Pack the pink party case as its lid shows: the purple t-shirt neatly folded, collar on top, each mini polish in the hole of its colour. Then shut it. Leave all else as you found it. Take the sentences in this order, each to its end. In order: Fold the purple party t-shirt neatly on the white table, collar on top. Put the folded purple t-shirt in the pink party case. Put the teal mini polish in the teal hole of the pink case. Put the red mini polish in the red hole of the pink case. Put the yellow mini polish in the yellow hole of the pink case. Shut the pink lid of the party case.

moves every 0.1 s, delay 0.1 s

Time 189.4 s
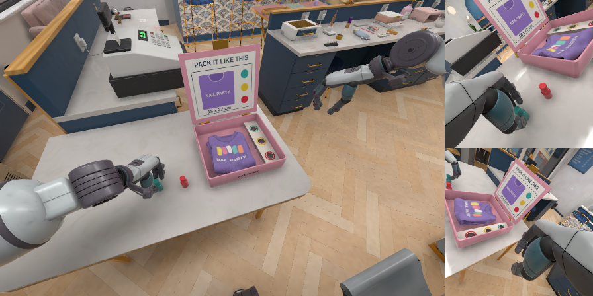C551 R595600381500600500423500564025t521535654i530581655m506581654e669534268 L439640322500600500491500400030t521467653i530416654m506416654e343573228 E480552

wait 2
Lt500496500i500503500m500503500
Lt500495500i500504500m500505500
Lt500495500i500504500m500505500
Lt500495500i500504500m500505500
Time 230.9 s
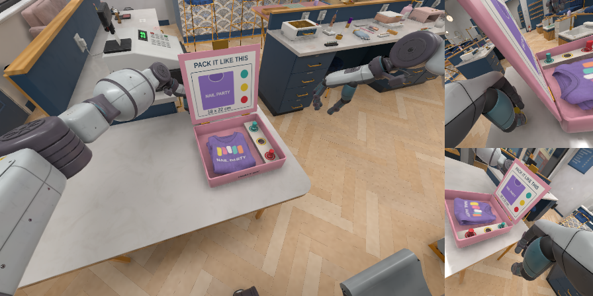C551 R595601381500600500423500564025t521535654i530581655m506581654e669534268 L469641415515598485416505446012t522461652i530431654m506425654e407571306 E480552

Lt500497500i500502500m500502500
Lt500496499
hold
L500500500t500495499i499503499m500503499
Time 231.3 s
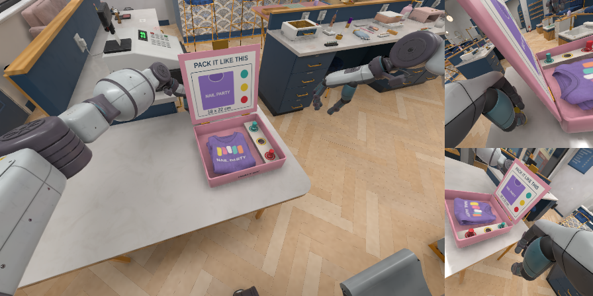C551 R595601381500600500423500564025t521535654i530581655m506581654e669534268 L469641415516598485416505446010t522460653i530432654m506425655e407571306 E480552

hold
L500499500
L500497500t500495499m501504499
L499495500i500503499
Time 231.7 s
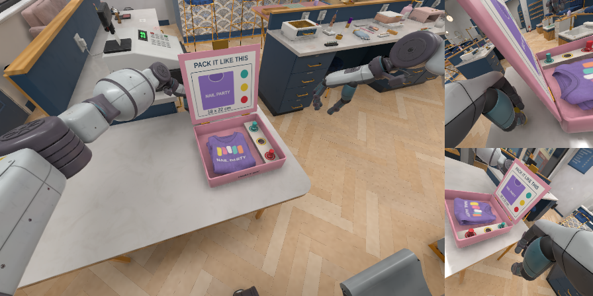C551 R595601381500600500423500564025t521535654i530581655m506581654e669534268 L469640415515598485416505446010t522460653i529433654m505426655e406570306 E480552

L498493500t500494499
L498492500
L497492500
L496492499t500493498i500503499m500505498
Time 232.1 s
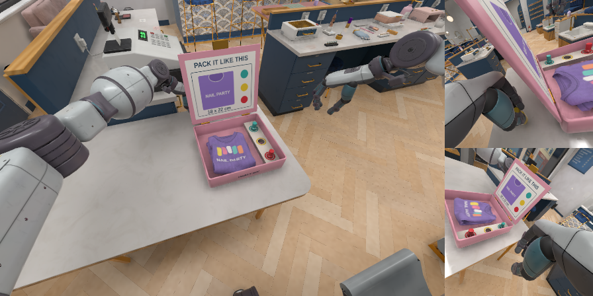C551 R595601381500600500423500564025t521535654i530581655m506581654e669534268 L468637415515598485416505446010t522460653i530433654m506426655e405569306 E480552

L492494498
L489495497i500504499
L483496494t500493498
L478496492
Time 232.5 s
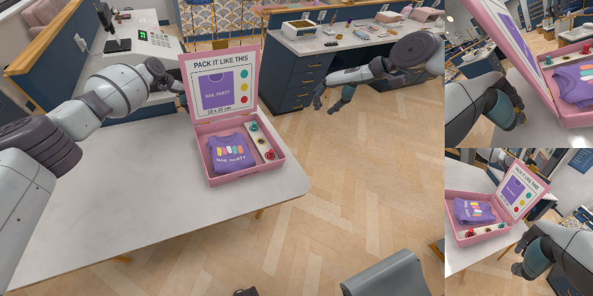C551 R595601381500600500423500564025t521535654i530581655m506581654e669534268 L462635413515598485416505446009t522460653i530434654m506426655e401568304 E480552

L473497491t500492498e479497490
L472497490
L472496490
L474496490500499500500
